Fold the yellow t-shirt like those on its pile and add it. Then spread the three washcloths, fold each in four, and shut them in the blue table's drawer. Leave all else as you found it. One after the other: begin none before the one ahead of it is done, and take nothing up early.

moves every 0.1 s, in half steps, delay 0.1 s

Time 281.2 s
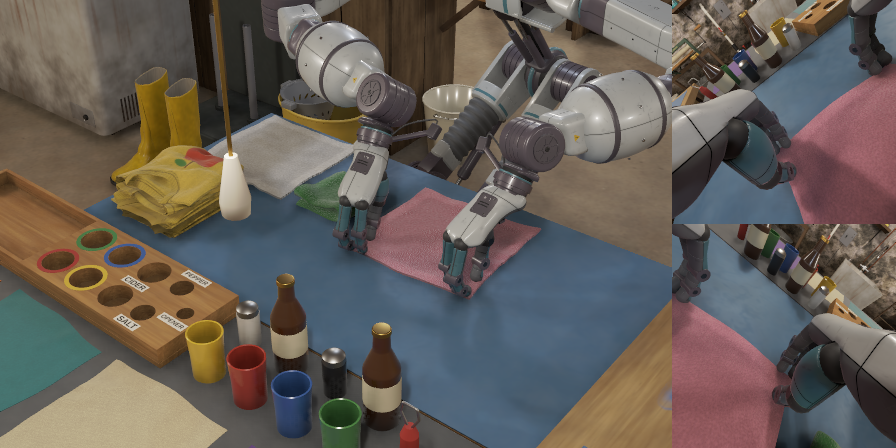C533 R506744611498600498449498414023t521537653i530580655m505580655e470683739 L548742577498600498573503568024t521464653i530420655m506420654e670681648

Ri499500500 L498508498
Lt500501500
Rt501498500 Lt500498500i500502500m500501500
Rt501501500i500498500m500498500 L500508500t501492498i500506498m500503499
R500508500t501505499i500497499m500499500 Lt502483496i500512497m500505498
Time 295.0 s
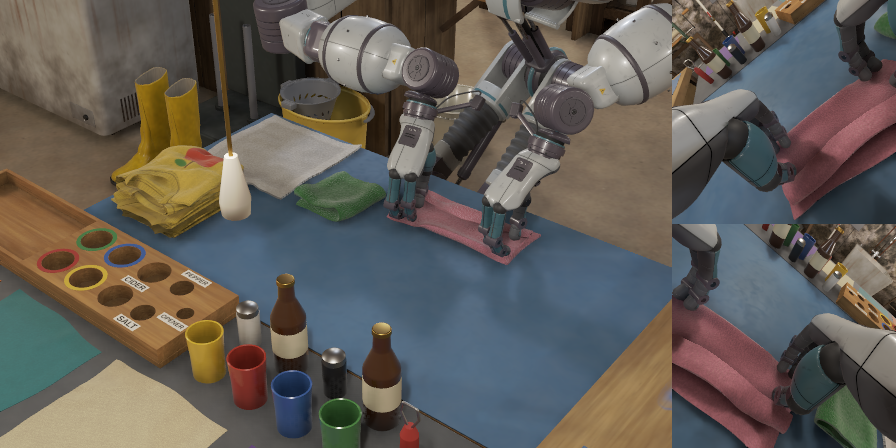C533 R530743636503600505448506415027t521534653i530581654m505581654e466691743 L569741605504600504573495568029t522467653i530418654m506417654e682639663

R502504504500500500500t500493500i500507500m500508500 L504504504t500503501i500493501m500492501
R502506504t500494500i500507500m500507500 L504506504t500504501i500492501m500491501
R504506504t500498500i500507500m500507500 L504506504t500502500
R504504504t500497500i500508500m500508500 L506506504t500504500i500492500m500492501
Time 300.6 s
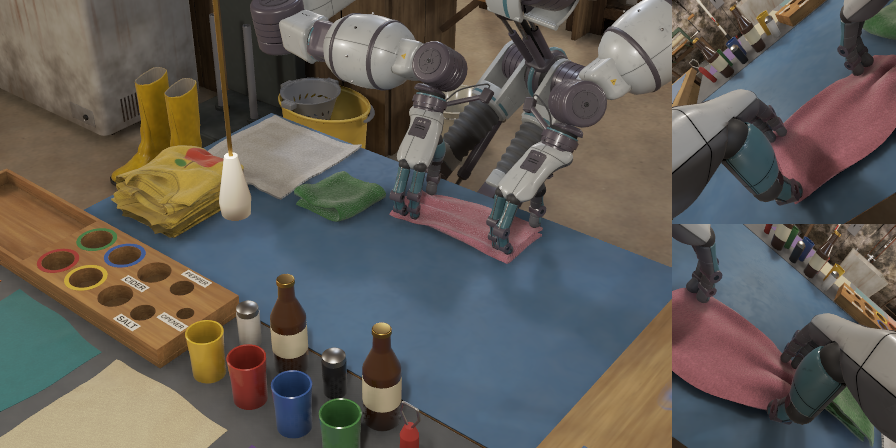C533 R535743643502600503448503414067t521515653i529603655m505603655e464692745 L575741611501600502573498568078t521491653i530393655m506393654e685631669

Rt500497500i500505500m500506500 Lt500502500i500496499m500497500
Li500496500
hold
Rt500498500i501503499m501504500
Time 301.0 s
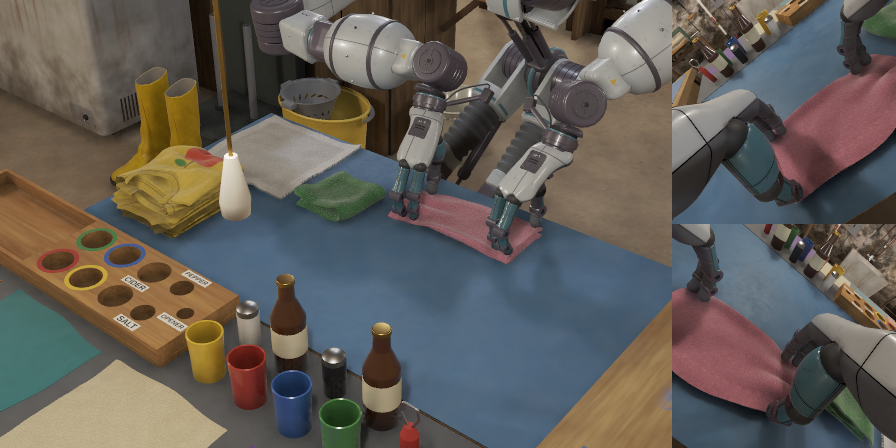C533 R535743643502600503448503414074t521512653i529606655m505607654e464692745 L575741611502600502573498568082t521493653i530390654m506391654e685631669

Rt500497500i501504499m501504500 Lt500502500i500497500m500496501
Rt500498500i501503499m501503500 Lt501500500i500498500m500498501
Rt500496500i500505500m500505500 Lt500503500i500495500m500495501
hold
Lt500502500m500495500
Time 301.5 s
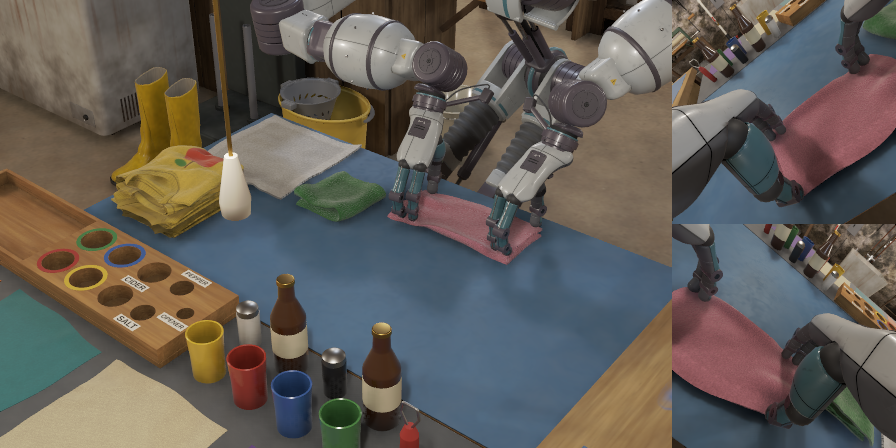C533 R535743643502600503448503414082t521509653i530611654m506611654e464692745 L575741611502600502573498568087t521495653i530387655m506388655e685631669

Rm500503501
Rt500497500i500503500m500505501 Lt500502500i500497500m500496500
Rm500504501
hold
Rt500498500 Lt500502500i500498499m500497500
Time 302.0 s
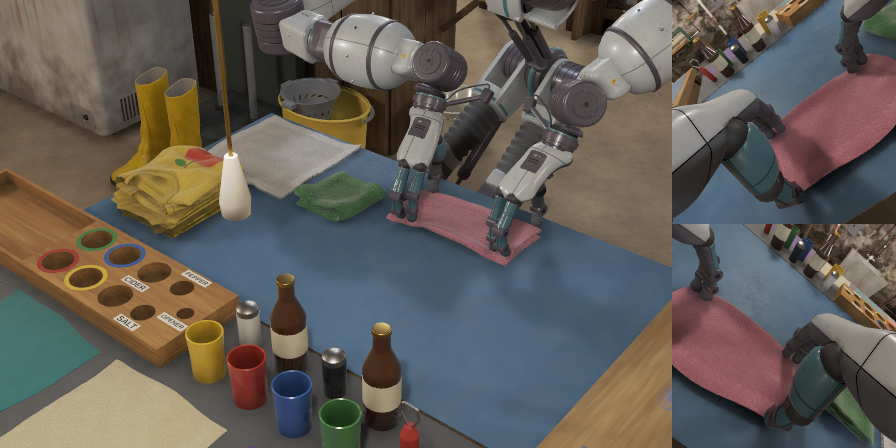C533 R535743643502600503448503414088t521505653i530613654m506613655e464692745 L575741611502600502573498568092t521497653i530385655m506385654e685631669

Rt500497500i500503500m500504500
Rt500497500
Rm500504500
Li500499501
Rt500497500i500504500m500505500 Lt500502500i500498501m500497501
hold
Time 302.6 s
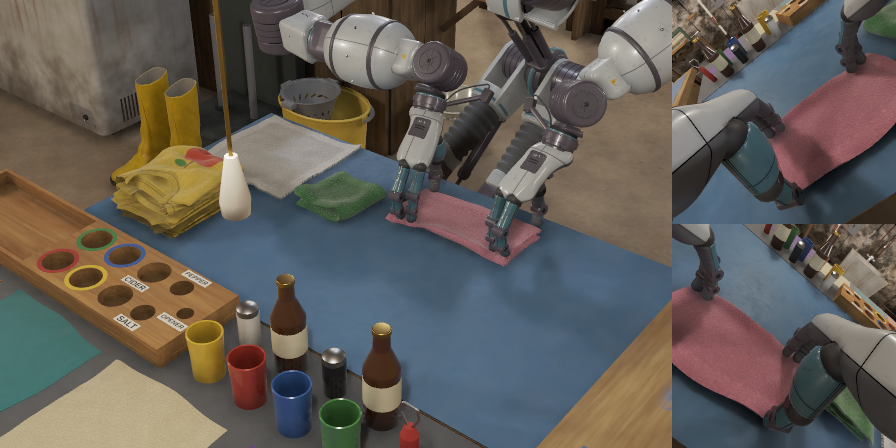C533 R535743643502600503448503414094t521502653i530616655m506616654e464692745 L575741611502600502573498568095t521499653i530383655m506383654e685631669

hold
Rt500498500i500502500 Lt500501500i500498500m500498500
R498504498t500498500i500503500m500503501 L498504500t500501500m500497500
R498502498i500502500 L498500500
R498496500t500498500i500503500m500504501 L500494500t501502500i501497499m500496500
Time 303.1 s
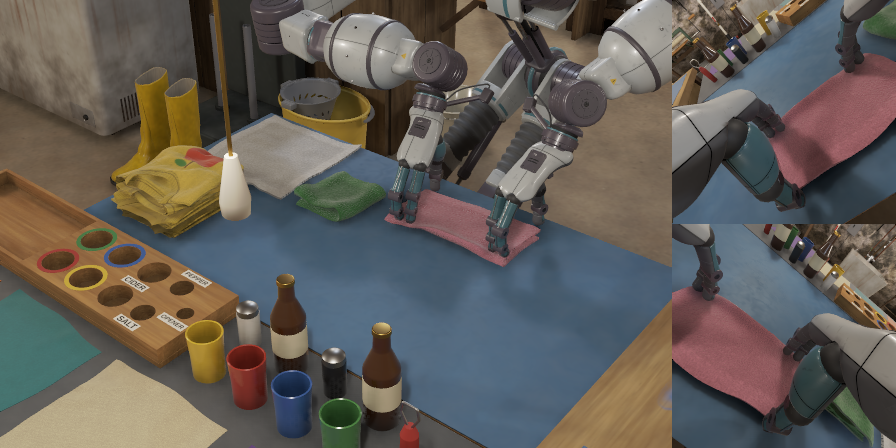C533 R535743643502600503448503414101t521498653i530620655m506621655e464692745 L575741611502600502573498568100t521501653i530381655m506381655e685631669

R498488500 L500488500
R500478500m500501500 L498478500
R500468500i500498500m500499499 L500470500t500501500i500501500m500501500
R500464500m500497499 L500464500m500502500
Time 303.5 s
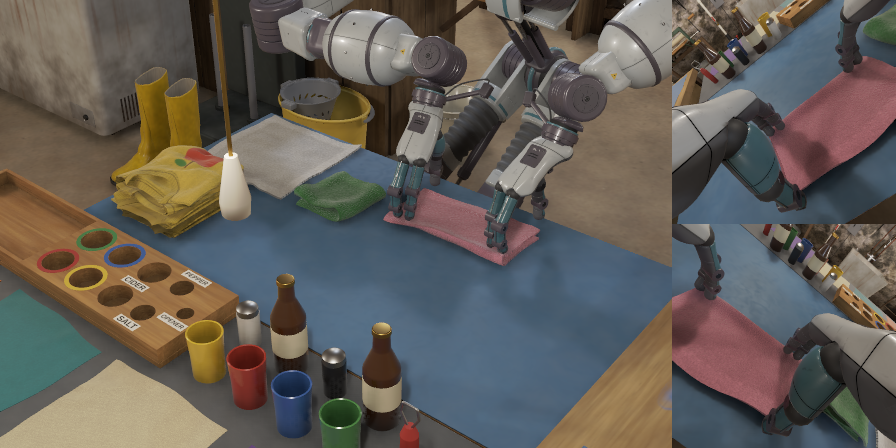C533 R535738643502600503448504414104t521497653i530622655m506622655e464690745 L575737611502600502573497568104t522503653i531379654m506378655e685628671

R500466500i500498500e498464496 L500464498
R500476500i500499500m500498500e496460498 L500476498m500502500
R500488500e498474498
Re500496500
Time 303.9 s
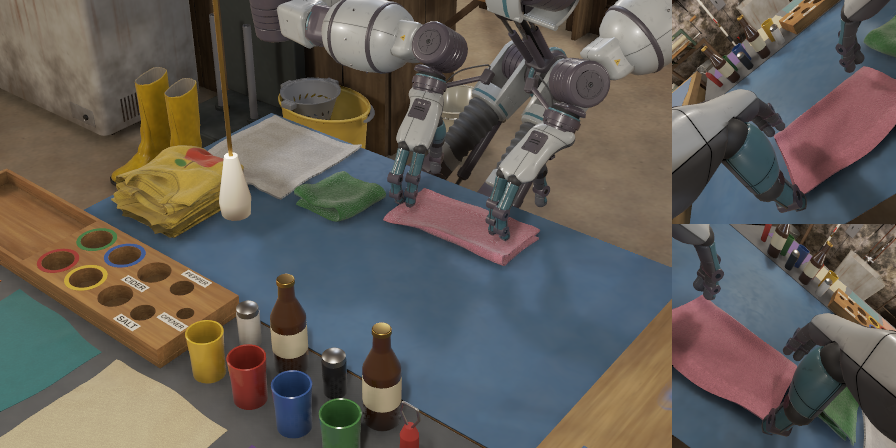C533 R535733643502600504448504415102t521497653i530619655m506620654e463684744 L575731610502600502573497568103t521504653i530380654m506380655e685625673

hold
Lt500499500i499501500m500501500
R498500502t500501500i500499500m500499500 L498498502500502500500
R494496506498500500500i500500499 L496496502500506500500i500502500m500500499
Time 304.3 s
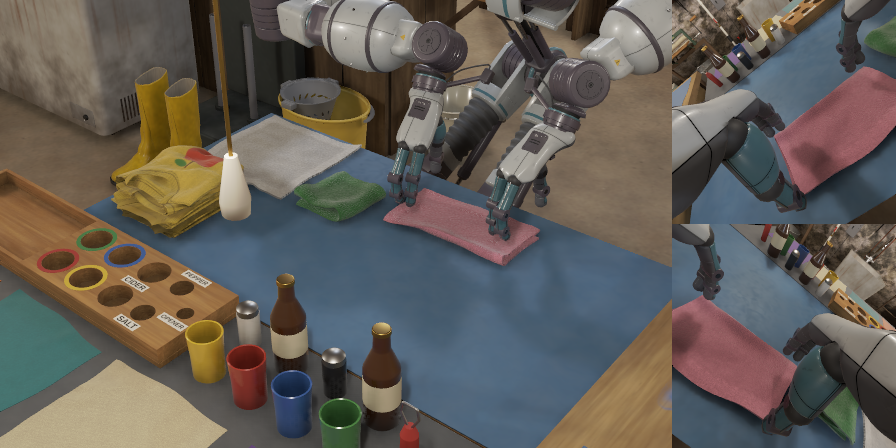C533 R535733643502600504448504415102t521497653i530619655m506619654e464684745 L575731610502600502573497568102t521503653i530381654m506381655e685625672

R488490512t500503500i500497500m500497500 L492494502500508500500t500498501i500502501m500500499
R484488516498500502500t501507501i500496501 L488494504500512502500t500494501i500505501m500502500
R482486520t500501500i500497500m500499500 L486492506498514502500t500498500i500503500
R479486524498500502500t500503500i500497500m500496500 L486492508498516502500t500498500i500502500
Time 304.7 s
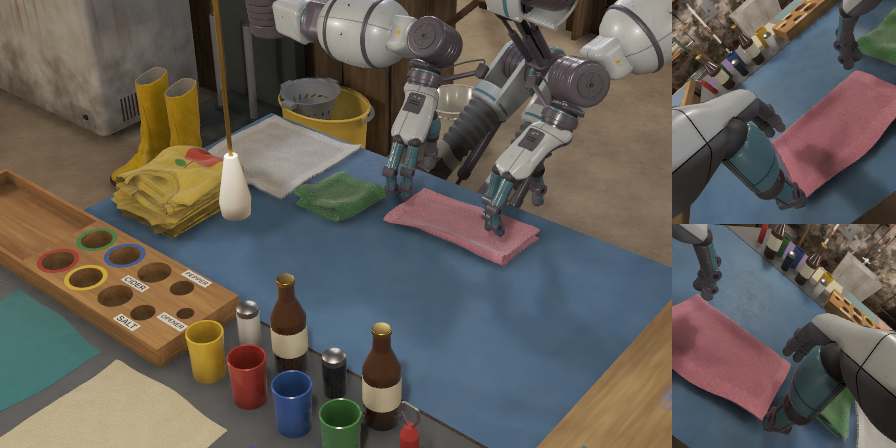C533 R532731645501600502448502414094t521501654i530616655m506617654e461684747 L573730611501600502578498562096t522499654i530384655m506382654e685626672

R477486528t500503500i500497500m500495500e473488525 L484492510500516502500t500491500i500505500m500505500
R477486528498500500500i500496500m500495500 L482494510500516502500t500499500i500502500m500503500
R473488527t500504500i500495500m500495500 L480496510500518502500t500498500i500503500m500505500
R473490529498500502500i500496500m500496500 L480496510500518502500t500498500i500502500m500502500
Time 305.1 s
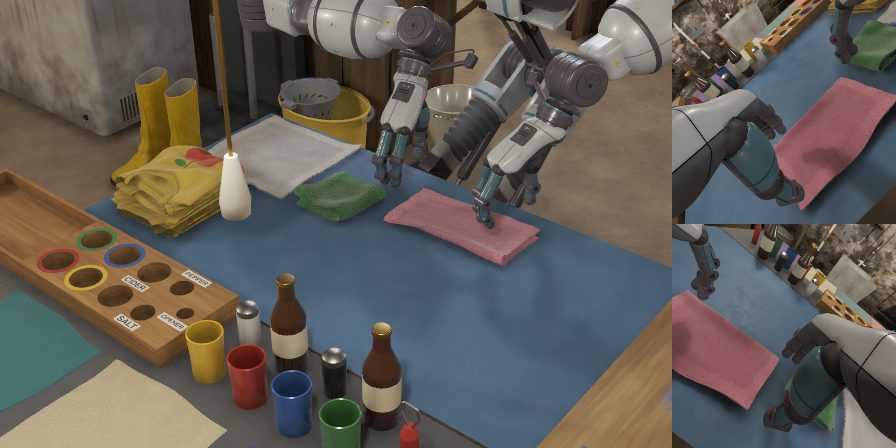C533 R526728652501600500448501414086t521505654i530611655m506611654e454682754 L568728613500600501586499551088t522496654i530388655m506387654e686630671

R471492531t500503500i500496500m500495500 L480498512500518500500t500489500i500507500m500504500
R471494533t500503500i500496500 L480498514500522500500t500500499i500502500
R469496535t500503500i500496500m500495500e471494537 L478500514500524500500t500500499i500503500m500505500
R467496537t500503500i500496500e469492541 L476500513500526500500t500501500m500501500
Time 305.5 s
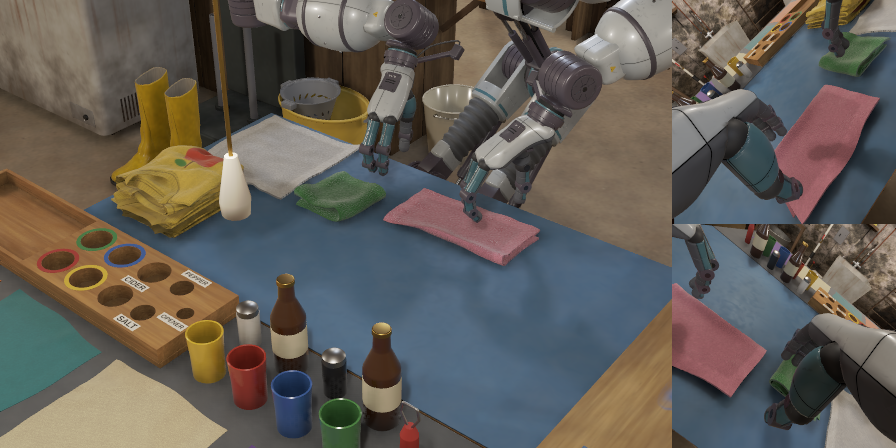C533 R519726659500600499448499414077t521508654i530606655m506606654e448681761 L564728616500600500593500537080t521492653i530392655m506391654e686636668

R467494539t500503500i500495500m500495500e469494543 L476500515500526500500t500491500i500506500m500503500
R465496541t500503500e469500545 L474502517500526500500t500497500i500502500m500503500
R463496543t500504500i500496500m500496500e469500549 L472500517500526500500t500496500i500504500m500505500
R463498543t500504500i500497500m500497500e469500551 L472500519502526500500i500501500m500501500
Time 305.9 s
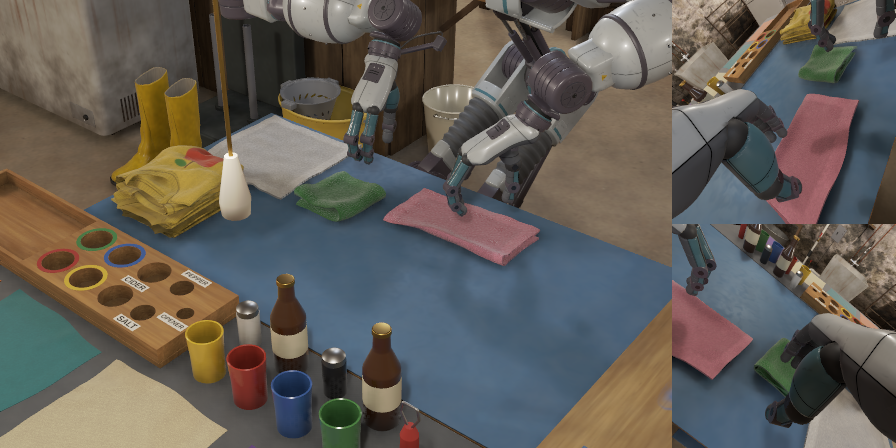C533 R513726666500600499448499414070t521511654i530601655m506601655e443681768 L559728619500600500598500520072t522487653i530396655m506394654e686643665

R463496545t500504500i500496500m500495500e471498551 L472500519502526500500t500492500i500505500m500502500
R461498547t500504500i500496500e471500555 L472502521500526500500t499500500i500501500
R461496547t500504500i500495500m500495500e471500559 L472498519500526500500t500498500i500504500m500505500
R463498547t500504500e475500555 L472498519500526500500t500498500i500504500m500505500
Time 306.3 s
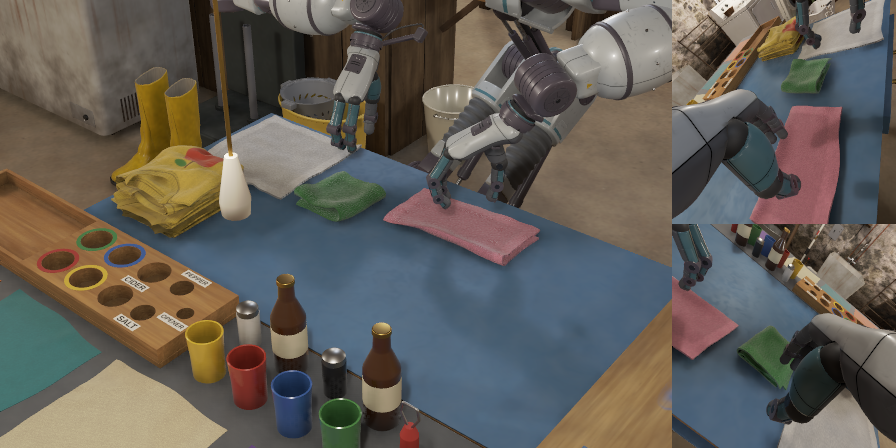C533 R503725678500600499448499414059t521517654i530596655m506596655e435681783 L552728623500600500600500498065t521484653i530400655m506397654e682655658

R463500545t500504500i500495500m500496500e477500555 L472500521502526500500t500496500i500505500m500505500
R463500543t500505500m500497500e479500556 L472502521502526500500t500496500i500504500m500505500
R463498545t500505500i500495500m500495500e479500560 L470502519500524500500t500496500i500504500m500505500
R463500547t500505500e481502562 L470502521500524500500t500496500m500505500
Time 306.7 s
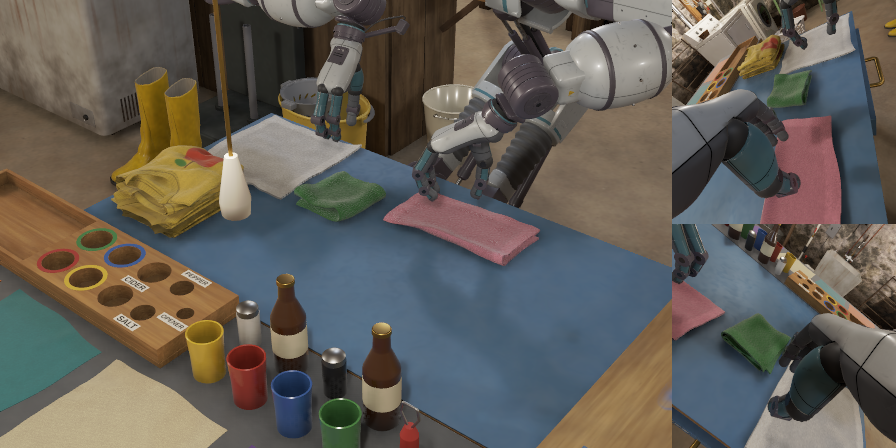C533 R495725687500600499448499414048t522522654i529591655m506591655e430681795 L546728628500600500598500479055t522480653i529405655m506404654e677667653

R461502549t500505500i500496500m500495500e483502564 L469502523500524500500t500496500i500504500m500505500
R461504549t500505500i500497500e482502568 L467506525502522500500i500504500m500501500
R461504551t500505500i500496500m500496500e482502574 L465510525502522500500t500490498i500509498m500503499
R461504551t500505500i500496500m500497500e486502574 L465510523500522502500t500499500i500502500m500502500
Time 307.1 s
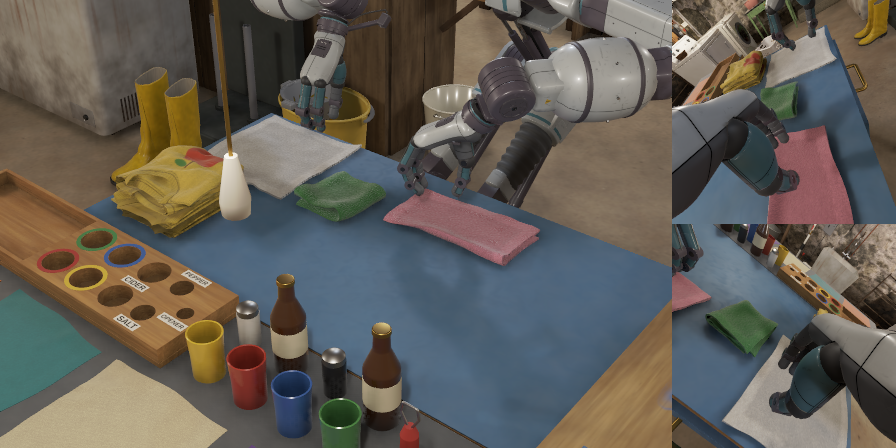C533 R487725698500600499448499414038t522528654i529586655m506586655e426682810 L538729633499600501592501462045t522475653i529411655m506408654e670681648

R463506549t500505500i500495500m500495500e490502568 L467512523500522502500t500498500i500501500m500504500
R467506547t500505500e493504564 L471514523502524500500t500498500i500502500m500501500
R471508539t500506500i500496500m499495500e495504556 L478516518502522500500t501489498i500508498m500503499
R477508532t500502500i500498500m499499500 L486516510500520502500t500498500i500501500m500502500
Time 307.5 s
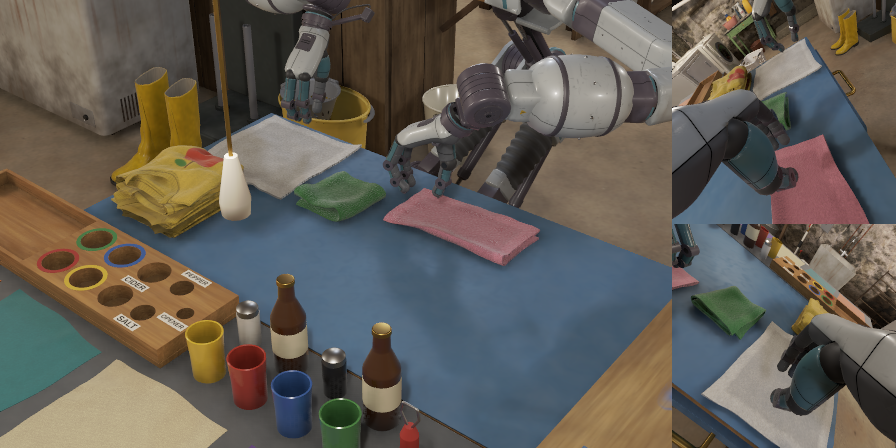C533 R479726708500600499448499414027t522534654i529581655m506581655e424682824 L532732638498600502585502447036t522469653i529416654m506411654e661692644

R483508526t500509498i500494499m500497499 L492518506500516500500t500497500i500501500
R490506520t499502500i500498500m500498500 L496520504500510500500t500491498i500506499m500504499
R492508516t499504500i500495500m500495500 L498522502500506500500t499502501i500498501m500501501
R494510512t500502500 L500522502
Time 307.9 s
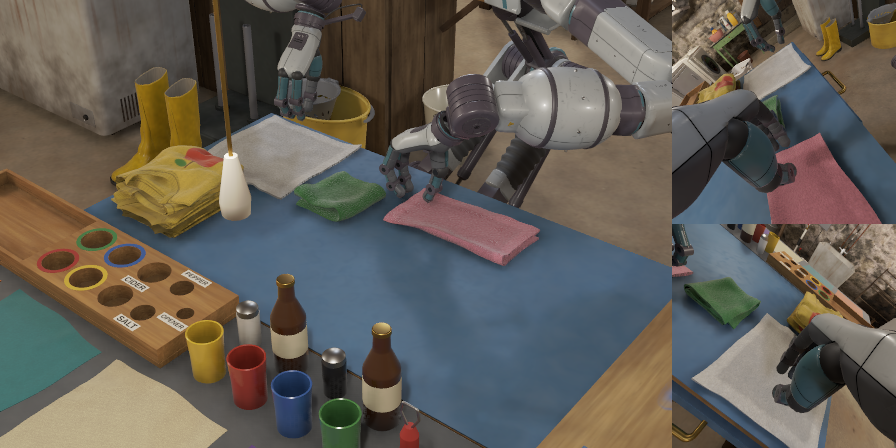C533 R476728712500600500448500414019t521538653i529577655m506578654e423684830 L531736638498600502580503440025t522463652i529419653m506415654e658697643

R496510508t500505500i500496500m500496500 L500522502500502500500
R498506504t501507498i500496498m500498499 L500518500500502500500
R500504502t500500501i500499500m500499500 L500510498
Rt500501500i500499500
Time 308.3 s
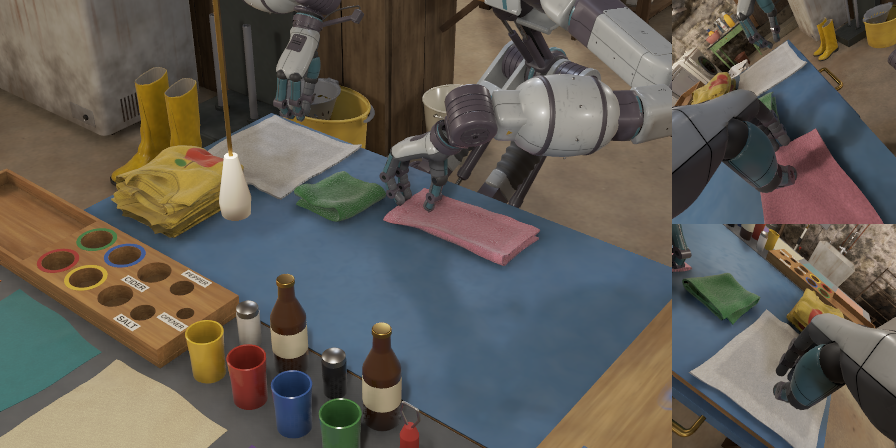C533 R476730713500600500448500414008t522544652i529572654m506574654e423685832 L531740639498600502579503439035t521469653i529414655m506414655e658698644

Rt500507498i500495499m500497499 L500500500
Rt500501500i500501500m500499500
hold
hold
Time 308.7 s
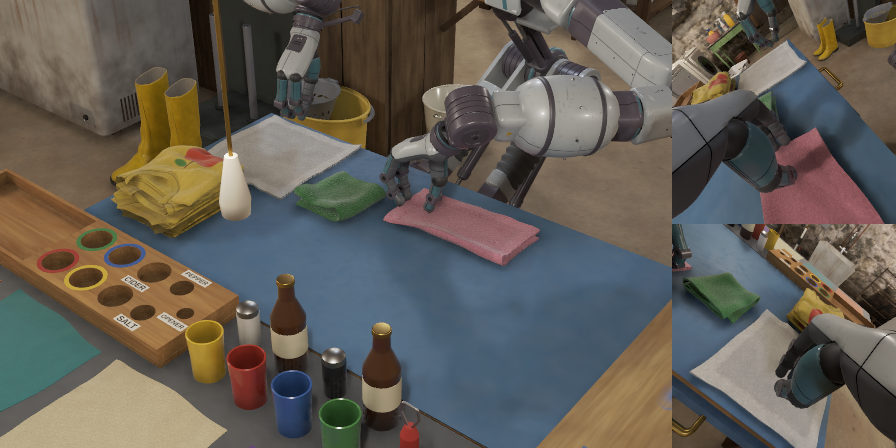C533 R476730714500600500448500414007t522545653i529572654m506573654e423685832 L531740639498600502579503439035t521469653i529414655m506414655e658698644

hold
R500498500t500499500
Rt500499500
hold
hold
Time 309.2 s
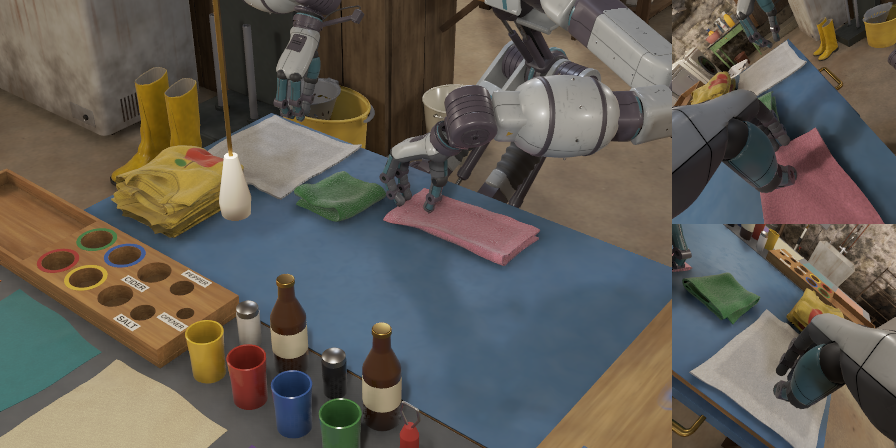C533 R476729714500600500448500414010t521543653i529574654m506573654e423684832 L531740639498600502579503439035t521469653i529414655m506414655e658698644

hold
L500504500
L500506500
L500506500
L500506500
L500508500
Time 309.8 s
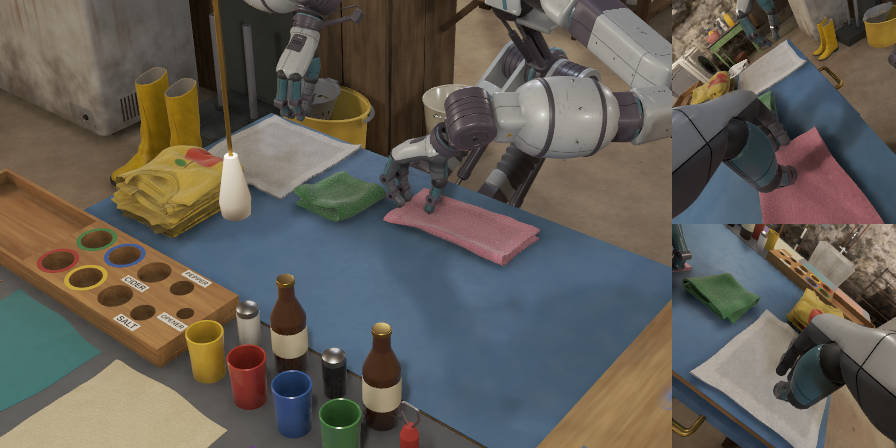C533 R476729714500600500448500414010t521543653i529574654m506573654e423684832 L531741639498600502579503439035t521469653i529414655m506414655e658698644

L500508500
L500506500t501501500
L500506500
Lm499500499
L500506500t501499500i500502500m499501500
L500508500m500501500
L502506498t501493499i500505499m500503500
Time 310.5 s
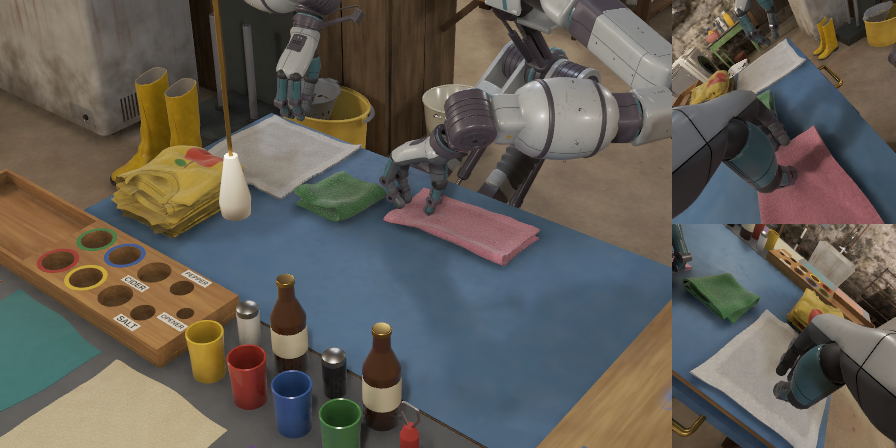C533 R476729714500600500448500414010t521543653i529574654m506573654e423684832 L531742639498600501579503439035t521470653i529414655m506414654e658698644

Lt501484496i500510497m500505498
L502508498t502476494i500515496m500508498
Lt502477493i500514496m500508498
L502504498t502484495i500511497m501507498
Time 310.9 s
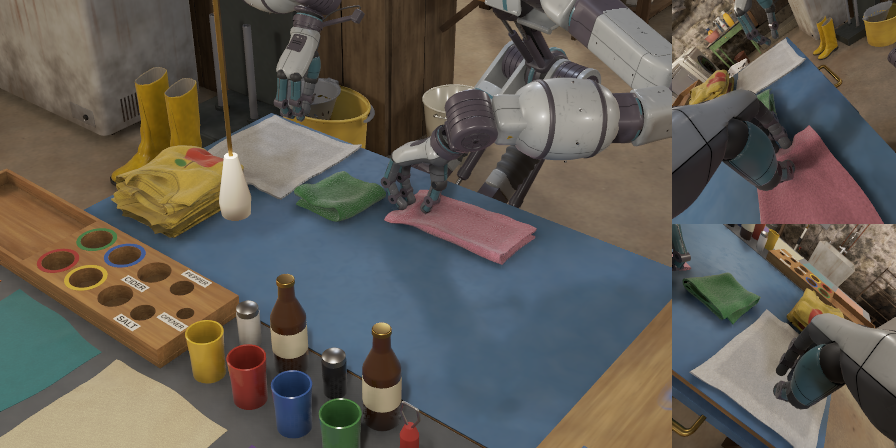C533 R476729714500600500448500414010t521543653i529574654m506573654e423684832 L531743638498600502579503439010t522453650i529426652m506421653e658698644

L504504498t501488496i500510497m500505499
L504506498m500504499
Lt501488496i500512497m500505500
L502506498m500505499
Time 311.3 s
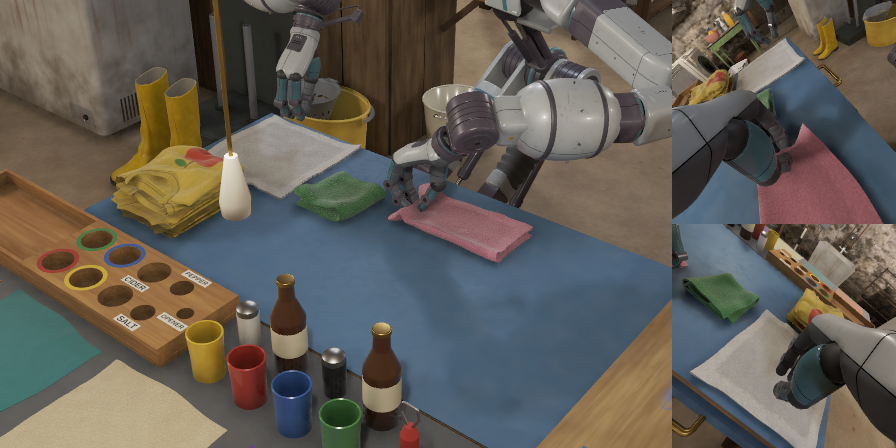C533 R476729714500600500448500414010t521543653i529574654m506573654e423684832 L532743638498600502579503439003t523449649i530426653m506425652e659698644

L504506498t501487495i500513496m500505499
L504506496t501485495i500514496m500505499
L504508496m500505499
Li499514495m500506499
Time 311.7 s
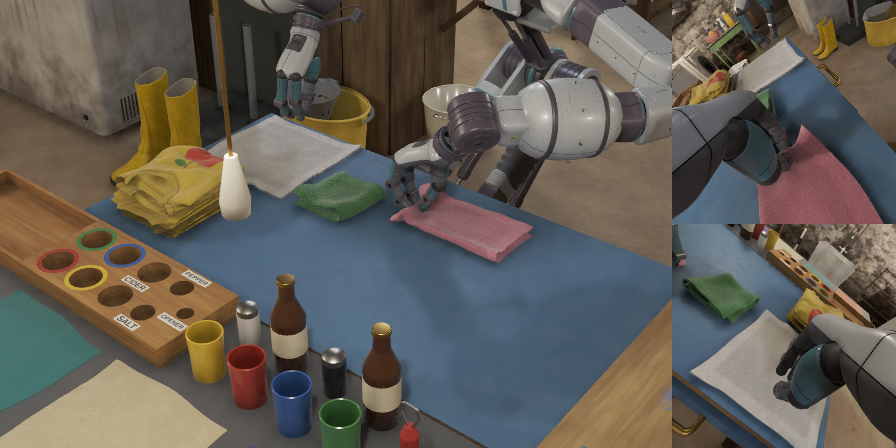C533 R476729714500600500448500414010t521543653i529574654m506573654e423684832 L532743638498600502579503439001t523449650i530428654m506427653e659697644

L504506498t501484494i499515494m500506498
Lt501483494m501506498
L504508496i500516494m501506498
hold
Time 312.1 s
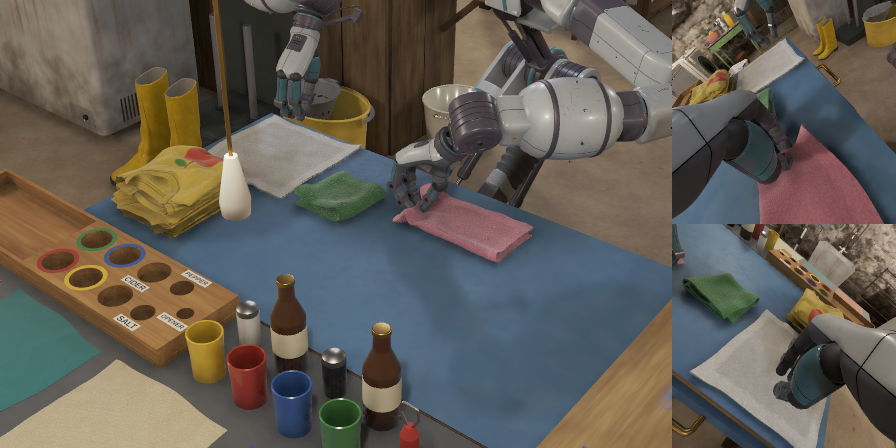C533 R476729714500600500448500414010t521543653i529574654m506573654e423684832 L533742637498600502579503439000t523449650i530428654m506428653e660697644

L502506498m500507498
Lt501483493i499517494
hold
Lt501482493
hold
Lm500507497
Li499517493
hold
Lt502481492
L502500496
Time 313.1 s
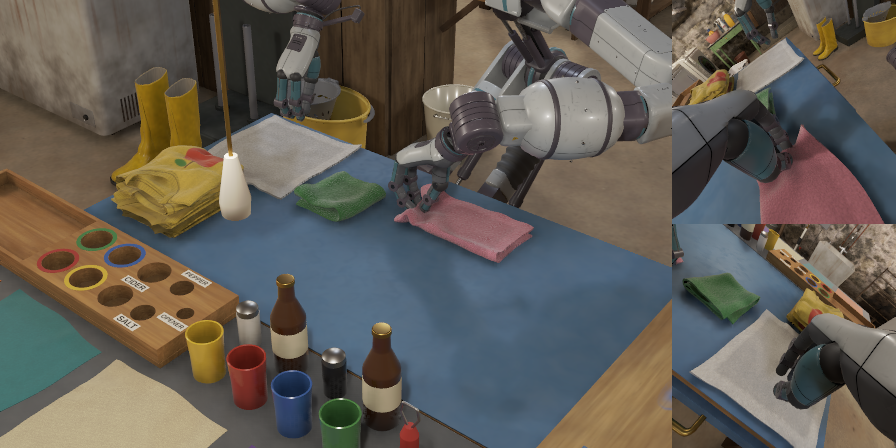C533 R476729714500600500448500414010t521543653i529574654m506573654e423684832 L533742637498600502579503439000t523449651i530428654m505429653e660697644

L504486494502500502500
L506472494506502504500
L510460492506502506500
L516458488506500506500
